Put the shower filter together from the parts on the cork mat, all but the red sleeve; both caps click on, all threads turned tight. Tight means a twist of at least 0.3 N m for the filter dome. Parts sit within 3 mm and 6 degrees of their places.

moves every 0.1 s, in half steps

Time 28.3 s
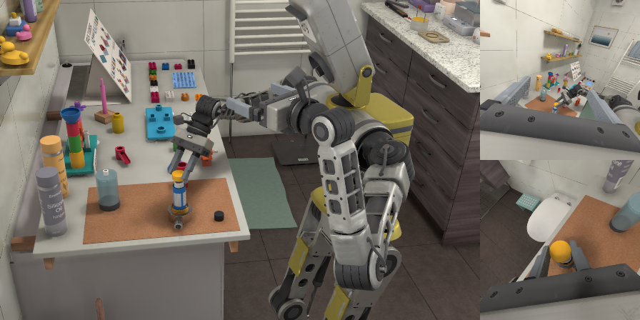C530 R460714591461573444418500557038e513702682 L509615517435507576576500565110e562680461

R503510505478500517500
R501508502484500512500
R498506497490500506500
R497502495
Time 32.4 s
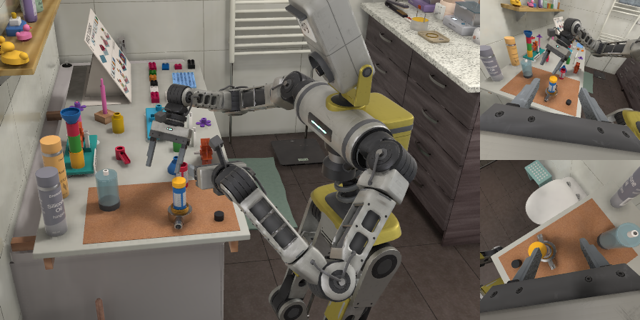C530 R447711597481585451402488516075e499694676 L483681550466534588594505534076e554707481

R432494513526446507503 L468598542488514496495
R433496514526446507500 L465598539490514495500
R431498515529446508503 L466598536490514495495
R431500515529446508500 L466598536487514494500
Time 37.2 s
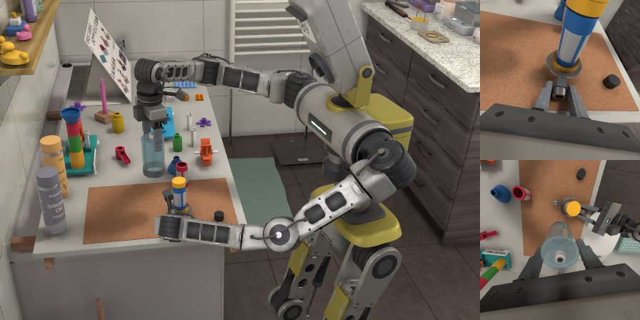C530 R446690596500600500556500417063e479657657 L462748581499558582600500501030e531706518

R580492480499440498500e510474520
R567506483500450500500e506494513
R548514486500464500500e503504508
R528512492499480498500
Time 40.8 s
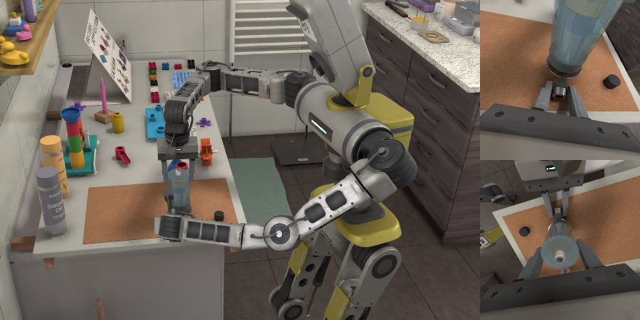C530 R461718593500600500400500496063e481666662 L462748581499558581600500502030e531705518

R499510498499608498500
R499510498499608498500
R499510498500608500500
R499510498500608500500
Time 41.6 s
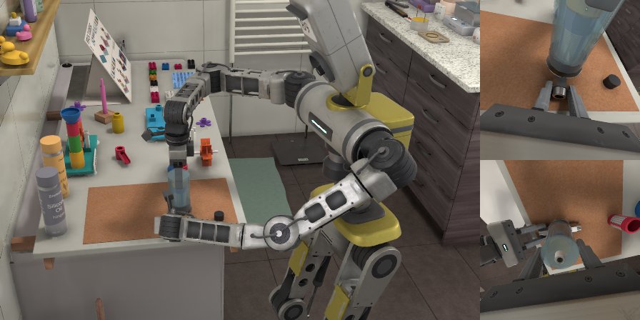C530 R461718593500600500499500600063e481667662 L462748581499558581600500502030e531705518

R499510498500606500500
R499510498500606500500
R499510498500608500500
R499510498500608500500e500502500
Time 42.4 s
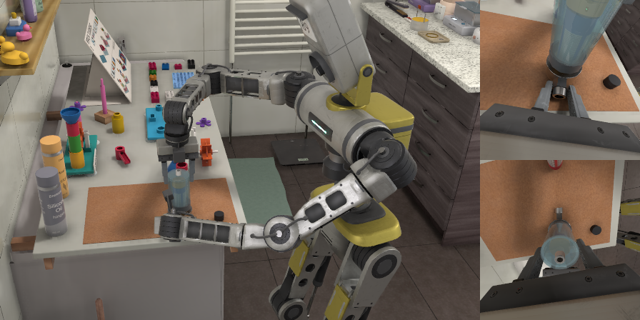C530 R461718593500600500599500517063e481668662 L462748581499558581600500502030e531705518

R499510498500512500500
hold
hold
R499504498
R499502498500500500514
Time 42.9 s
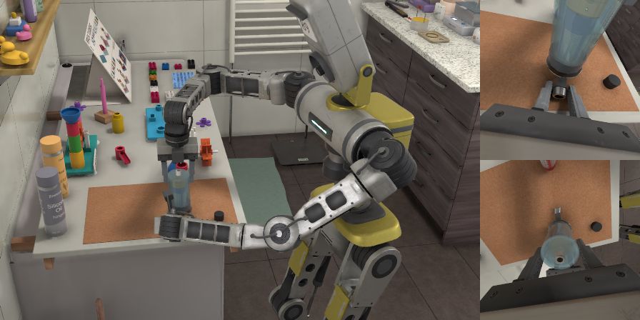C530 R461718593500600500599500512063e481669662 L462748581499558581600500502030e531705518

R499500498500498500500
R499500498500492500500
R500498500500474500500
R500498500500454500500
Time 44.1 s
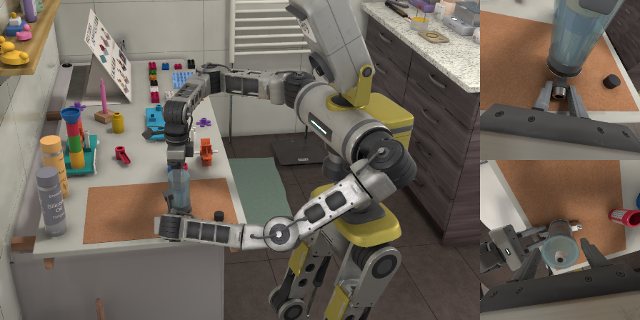C530 R461718592500600500488500599077e481668662 L462748581499558581600500501030e531705518

R500500500500392500500
R500500500500394500500e499494498
R500500500500394500500
R500500500500392500500
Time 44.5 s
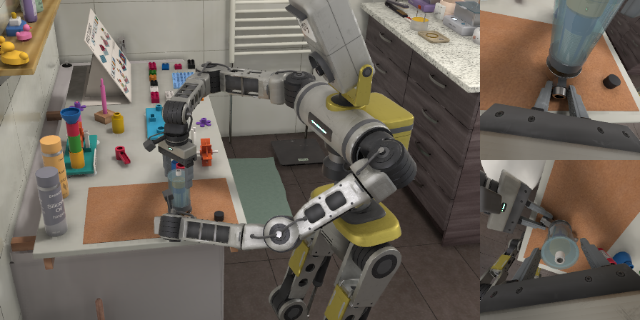C530 R461718592500600500420500560077e481667662 L462748581499558581600500501030e531705518

R500500500500392500500
R500500500498392501500
R500500500498392501500
R500500500500394500500e499494498
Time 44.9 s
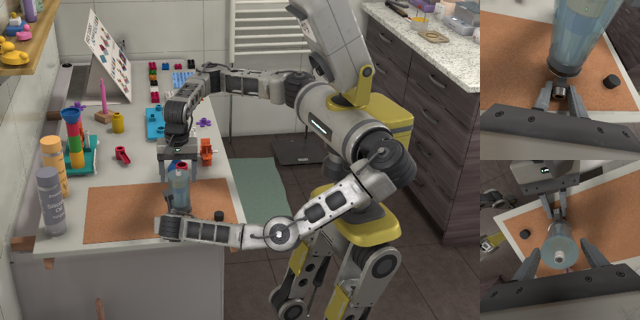C530 R461718592500600500402500482077e481667662 L462748581499558581600500501030e531705518

R500500500500394500500
R500500500500392500500
R500502500500392500500
R500500500500394500500
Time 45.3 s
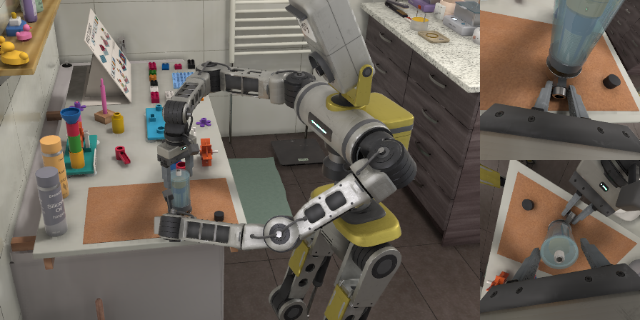C530 R461718592500600500445500416077e481666662 L462748581499558581600500501030e531705518

R500500500500394500500
R500500500500392500500e499494498
R500500500500392500500
R500500500500392500500
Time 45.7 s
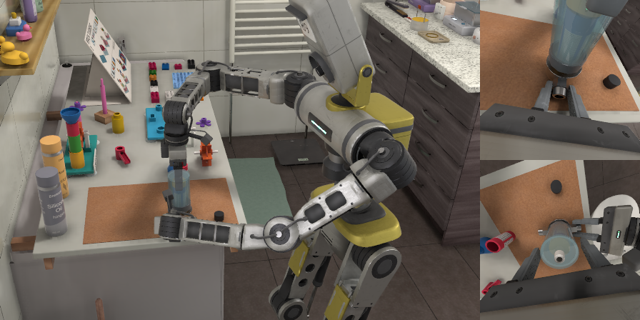C530 R461718592500600500523500403077e481666662 L462748581499558581600500501030e531705518

R500500500500392500500
R500500500500398500500
R500500500500418500500
R500500500500442500500
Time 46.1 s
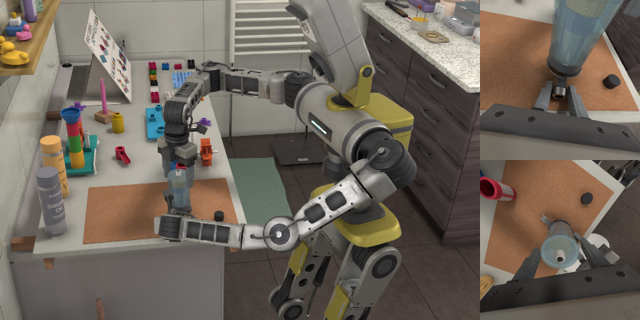C530 R461718592500600500582500443077e481666662 L462748581499558581600500501030e531705518

R500500500500468500500
R500500500500488500481
R500500500500502500500
R500500500500510500500e500494500
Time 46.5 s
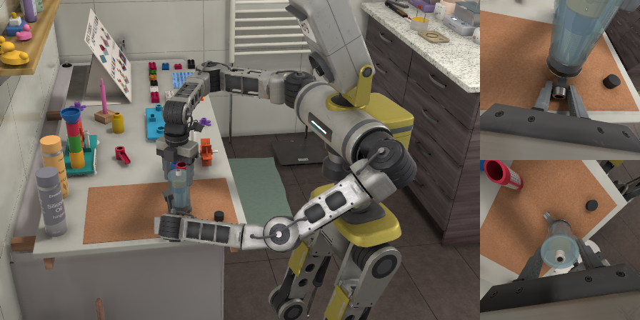C530 R461718592500600500589500455062e481666662 L462748581499558581600500501030e531705518

R500500500500528500500e501492502 Le502504506
R498500501500548500500
R500500500500574500492
R500500500500596500500
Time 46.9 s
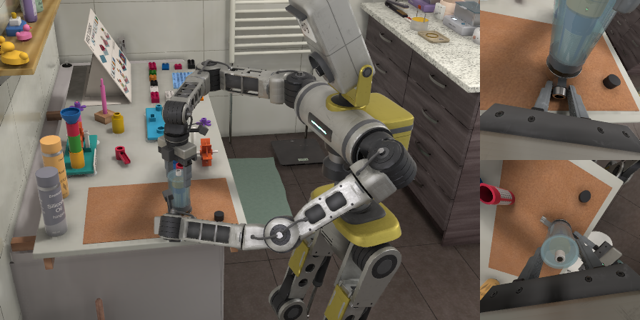C530 R461718592500600500568500427062e481665662 L462748581499558581600500501030e531706518

R500500500500604500500
R500500500500606500500
R500500500500606500500
R500500500500606500500
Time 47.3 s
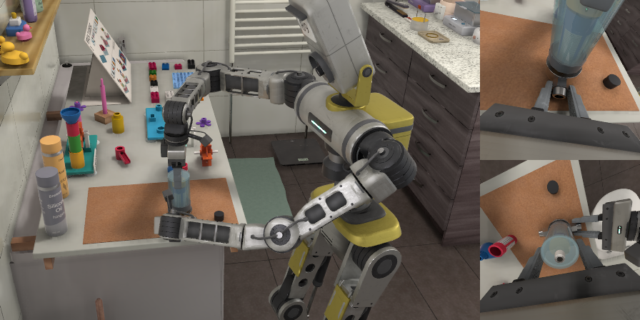C530 R461718593500600500495500400062e481666662 L462748581499558581600500501030e531706518

R500500500500608500500e500498500
R500500500500608500500
R499500498500606500500
R499500498500606500500
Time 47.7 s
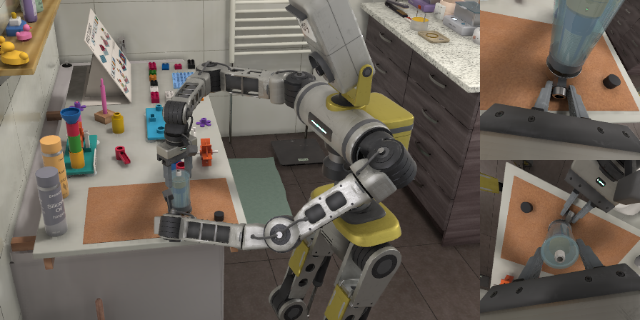C530 R461718593500600500424500435062e481667662 L462748581499558582600500501030e531706518

R501500497500606500500
R501500497500606500500e499498498
R499500498500606500500
R499500498500606500500
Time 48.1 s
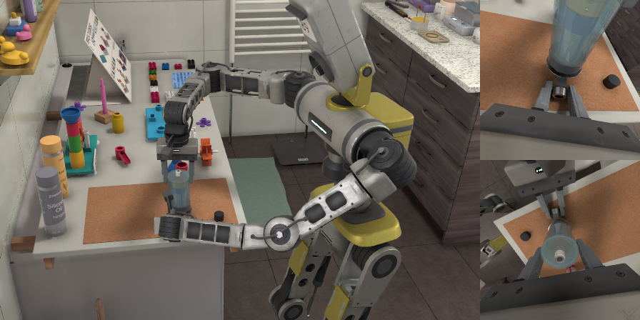C530 R461719593500600500400500509062e481667662 L462748581499558582600500502030e531705518

R499500498500606500500
R499500498500606500500
R499500498500608500500e499498498
R499500498500608500500
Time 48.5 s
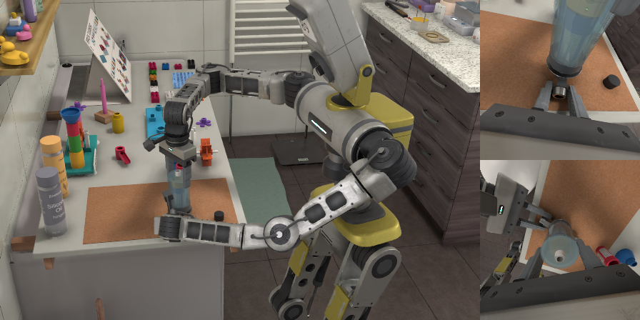C530 R461719593500600500438500578062e481667662 L462748581499558582600500502030e531705518

R499500498498606501500
R499500498498606501500
R499500498500606500500
R497500499500606500500
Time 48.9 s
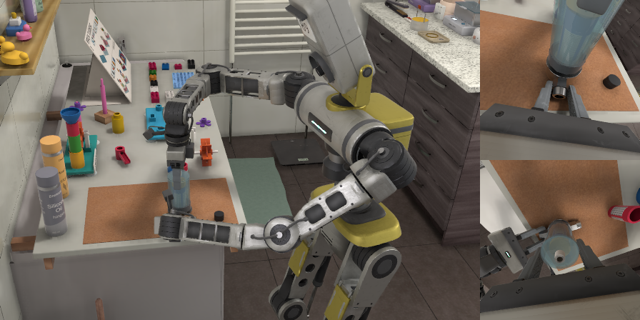C530 R461719593500600500513500599062e481668662 L462748581499558582600500501030e531706518

R497500499498606501500e500496500
R497500499498608501500
R497500499500608500500
R497500499500602500500
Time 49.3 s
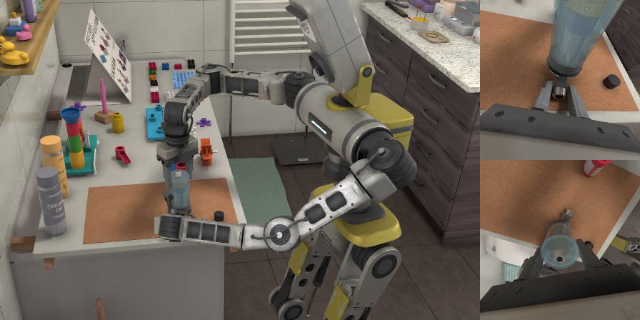C530 R461719592500600500581499559062e481668662 L462748581499558581600500502030e531706518

R498500501498582501500
R498500501498556501500
R498500501500530500500
hold
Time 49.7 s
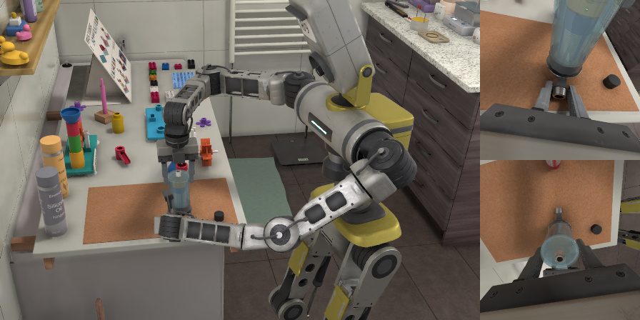C530 R461719592500600500598500518062e481669662 L462748581499558581600500501030e531706518

hold
R498500501500498500514
R498500501500492500500
R500500500498474501500
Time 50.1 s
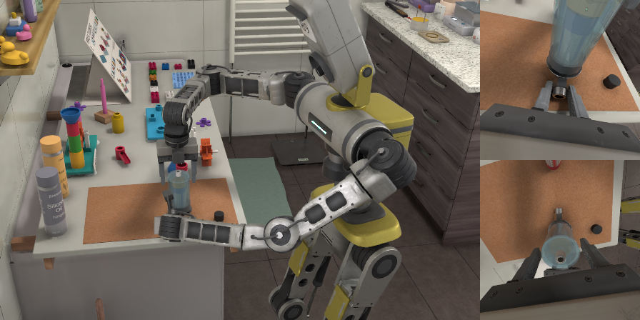C530 R461719593500600500598500520076e481669662 L462748581499558581600500501030e531706518

R502500499498454501500
R502500499500426500500
R500500500500404500500
R500500500500396500500e499494498
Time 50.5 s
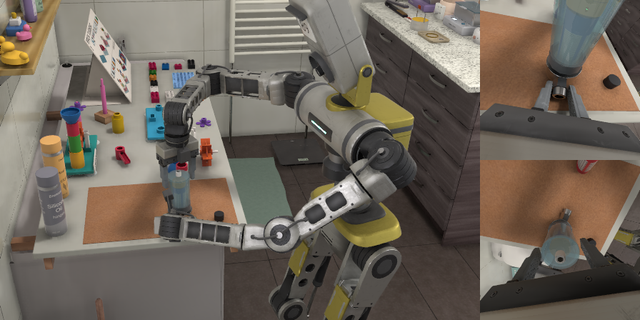C530 R461719592500600500575500566076e481669662 L462748581499558582600500501030e531706518

R500500500500396500500
R500500500500394500500
R500500500500394500500
R500500500500394500500
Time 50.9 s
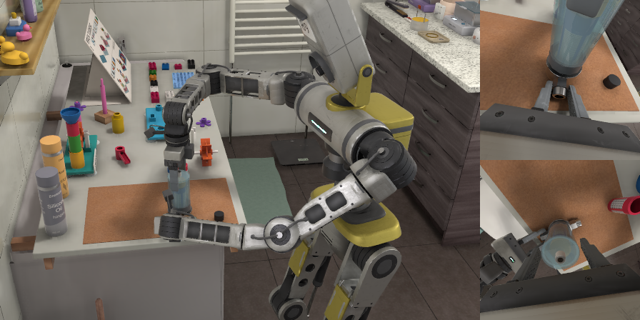C530 R461719592500600500505500600076e481668662 L462748581499558581600500501030e531706518

R500500500500394500500e499494498
R500500500500394500500
R500500500500396500500
R500500500498396501500
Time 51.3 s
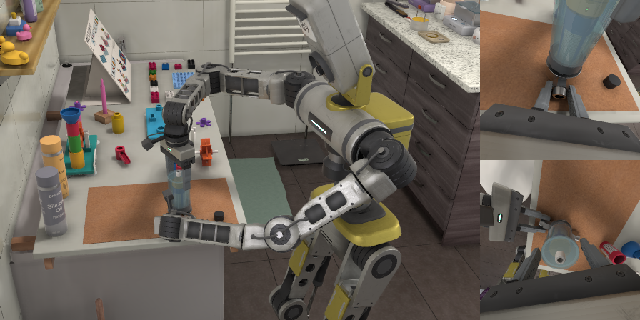C530 R461719592500600500432500573076e481667662 L462748581499558581600500501030e531705518

R500500500498394501500
R500500500500394500500
R500500500500394500500e499494498
R500500500500394500500
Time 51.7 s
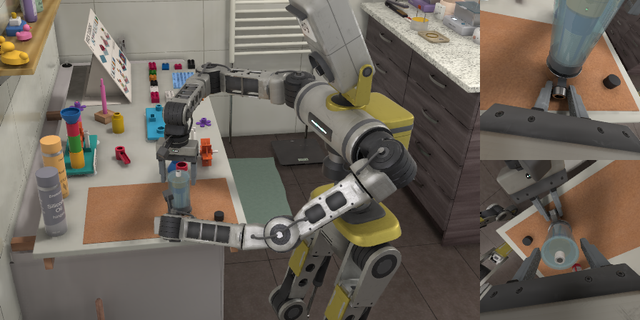C530 R461719592500600500400500502076e481667662 L462748581499558582600500501030e531705518

R500500500500394500500
R500500500500394500500
R500500500500394500500
R501500502500394500500
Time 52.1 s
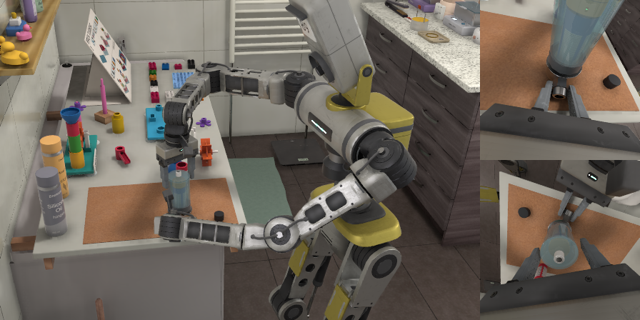C530 R461719592500600500429500429076e481667662 L462748581499558581600500501030e531705518

R500500500500396500500e499494498
R500500500500396500500
R500500500500394500500
R500500500500394500500
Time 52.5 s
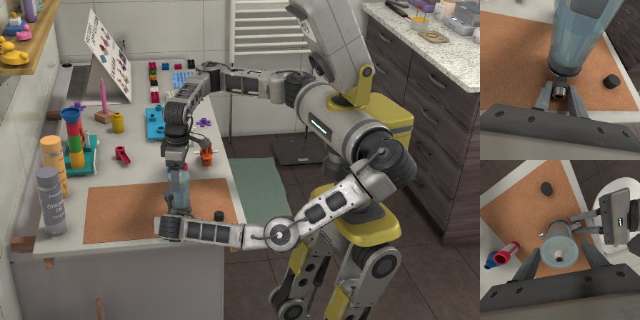C530 R461719592500600500501500400076e481666662 L462748581499558582600500501030e531706518

R500500500500394500500
R500500500500394500500
R500500500500398500500e499492498
R500500500500420500500
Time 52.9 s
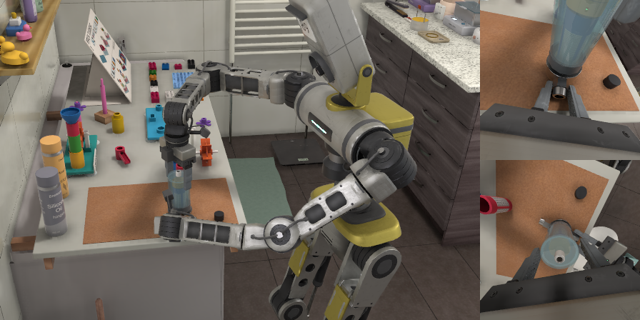C530 R461719592500600500572500430076e481666662 L462748581499558582600500501030e531706518

R498500501500444500500
R498500501500468500500
R500500500500488500481
R500500500500502500500
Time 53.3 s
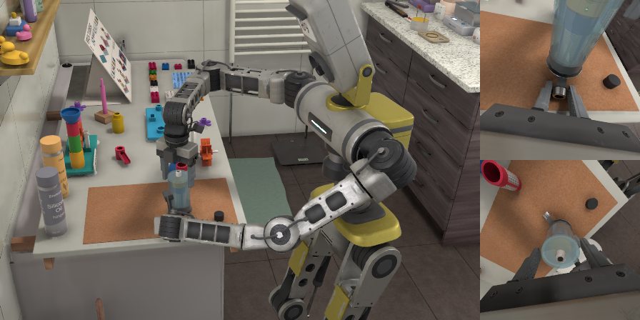C530 R461719592500600500588500453070e481665662 L462748581499558581600500501030e531705518

R500500500500510500500
R500500500500528500500
R500500500500548500500
R500500500500574500494
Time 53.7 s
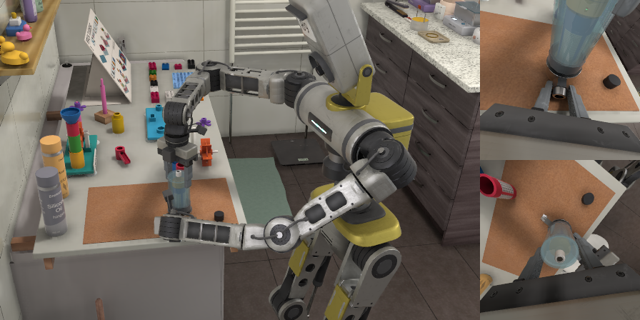C530 R461719592500600500577500436062e481666662 L462748581499558582600500501030e531706518

R500500500500596500500
R500500500500604500500
R500500500500606500500
R500500500500606500500e499494498
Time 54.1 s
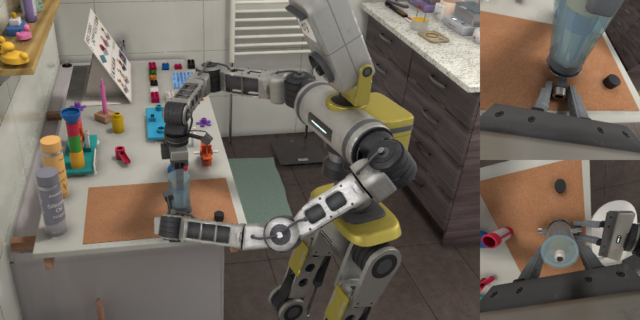C530 R461719593500600500511500401062e481667662 L462748581499558582600500501030e531706518

R502500499500606500500
R502500499500606500500
R502500499500606500500
R502500499500606500500
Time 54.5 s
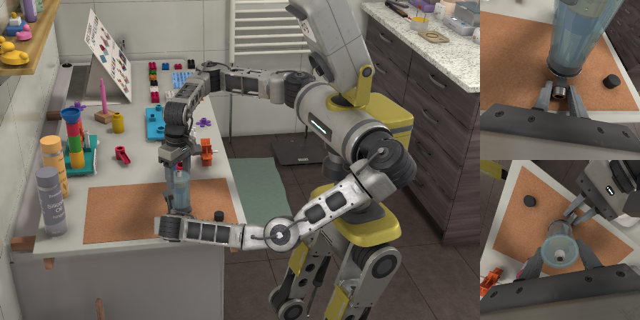C530 R461719593500600500436500423062e481666662 L462748581499558582600500501030e531706518

R501500497500606500500
R501500497499606498500
R501500497499606498500
R501500497500606500500e499498498
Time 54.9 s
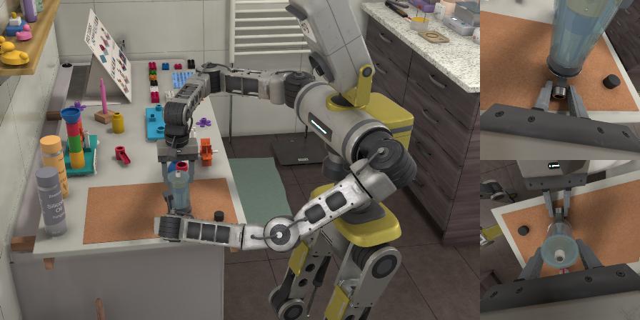C530 R461719593500600500400500492062e481667662 L462748581499558582600500501030e531706518

R501500497500606500500
R499500498500608500500
R499500498498608501500
R499500498498606501500
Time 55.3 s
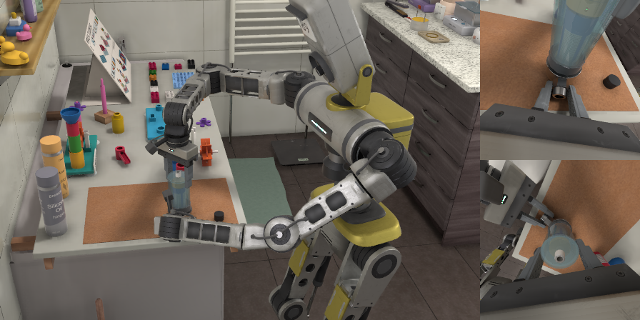C530 R461719593500600500426500567062e481668662 L462748581499558582600500501030e531705518

R498500497500606500500
R498500497500606500500e499500498
R497500499498606501500
R497500499498606501500
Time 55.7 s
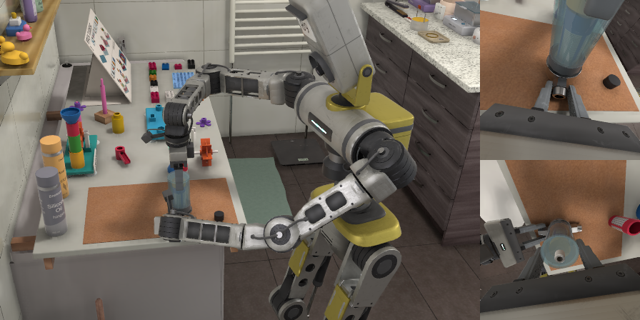C530 R462719593500600500496500600062e481668662 L462748581499558582600500502030e531705518

R497500499500608500500
R497500499500608500500e499496498
R497500499500606500500
R497500499500606500500
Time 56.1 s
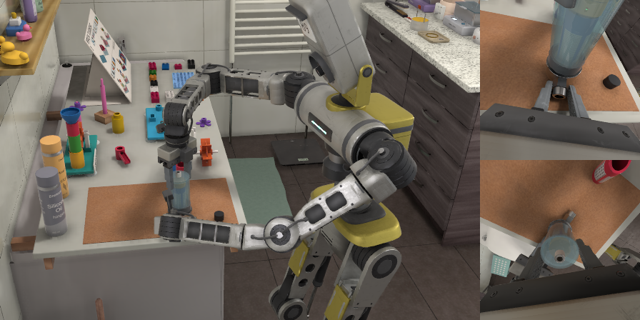C530 R461720592501600500570500572062e481668662 L462748581499558582600500502030e531706518

R498500501500602500500
R498500501501582502500
R498500501500558500500
R498500501500530500500
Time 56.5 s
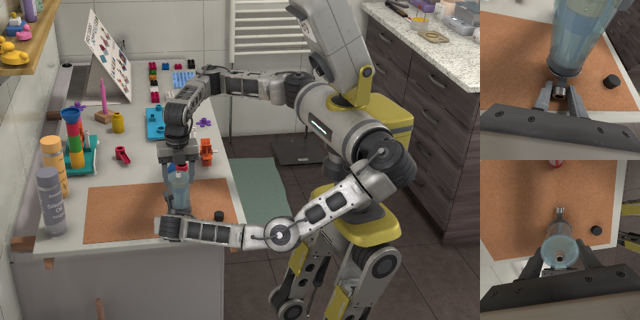C530 R461720592500600500598500518062e481669662 L462748581499558582600500502030e531706518

hold
hold
R498500501500498500515
R498500501500494500500
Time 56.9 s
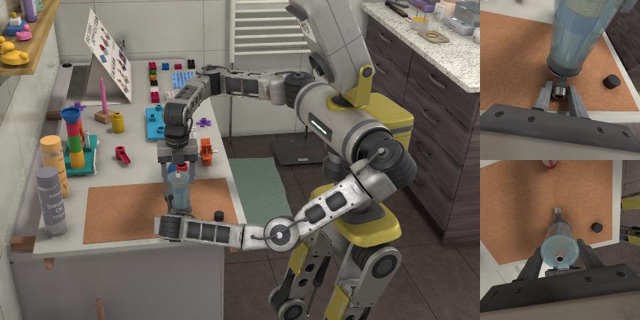C530 R461720592500600500599500515076e481669662 L462748581499558582600500502030e531706518

R500500500500476500500
R502500499500454500500
R502500499500430500500
R500500500500410500500
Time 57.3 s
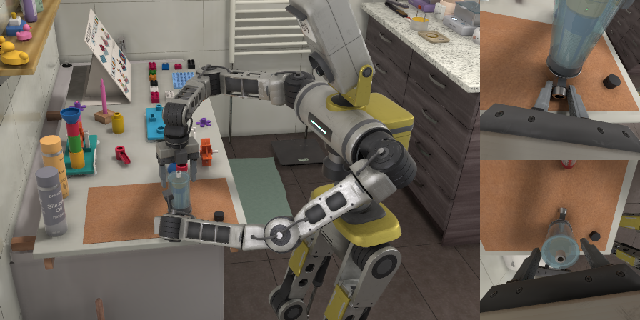C530 R461720592500600500589500546077e481669662 L462748581499558582600500501030e531706518

R500500500500402500500
R500500500500400500500e500492504
R500500500498400501500
R500500500498400501500
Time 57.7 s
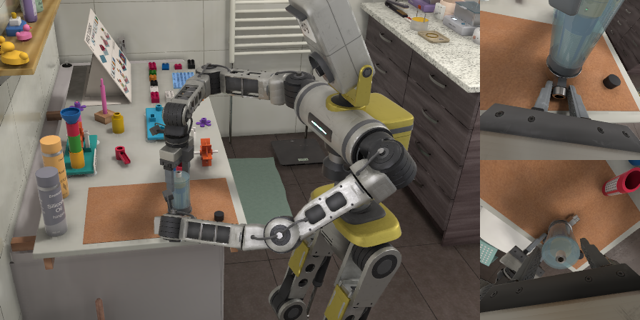C530 R461720592500600500534500594077e481668662 L462748581499558582600500501030e531706518

R500500500500400500500
R500500500500400500500
R500500500500400500500
R500500500500400500500
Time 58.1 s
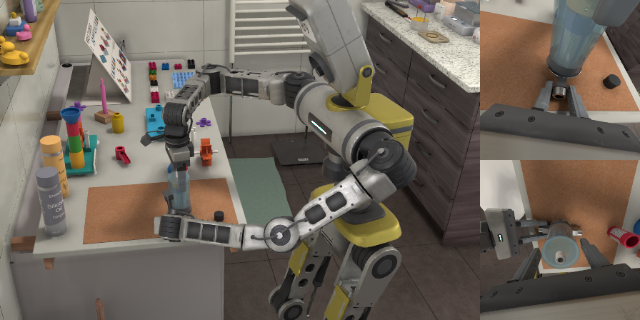C530 R461720592500600500460500591077e481668662 L462748581499558582600500501030e531706518

R500500500500400500500e499494498
R500500500500400500500
R500500500498400501500
R500500500498402501500
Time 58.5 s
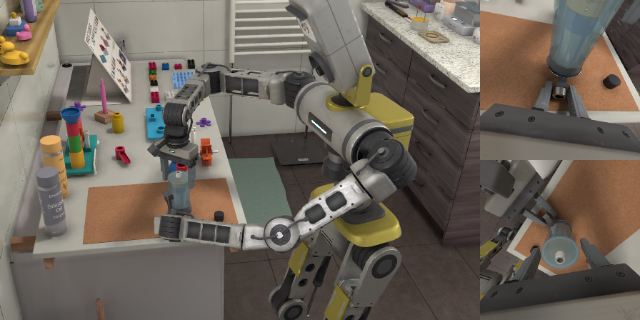C530 R461720592500600500408500538077e481667662 L462748581499558582600500501030e531706518

R500500500500422500500
R500500500500446500500
R500500500500470500500
R500500500500490500481
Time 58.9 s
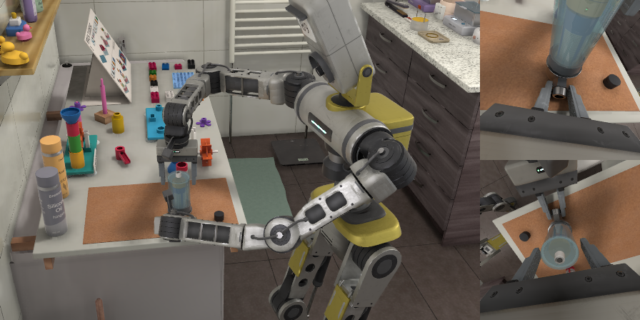C530 R461720592500600500400500495077e481667662 L462748581499558582600500501030e531706518

R500500500500502500500
R500500500500508500500
R498500501500516500500
R498500501500526500500
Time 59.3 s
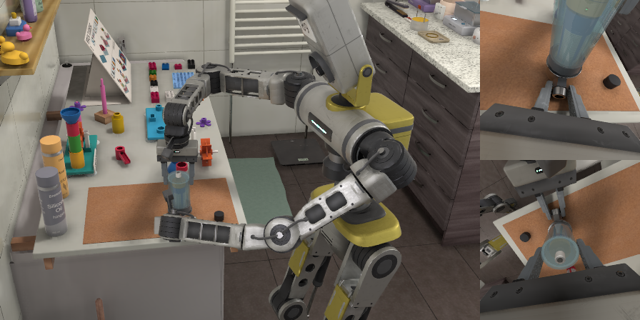C530 R461720592500600500400500501063e481668662 L462748581499558582600500502030e531706518

R498500501500540500492
R500500500500548500500e499494498
R500500500500542500500
R500500500500528500500
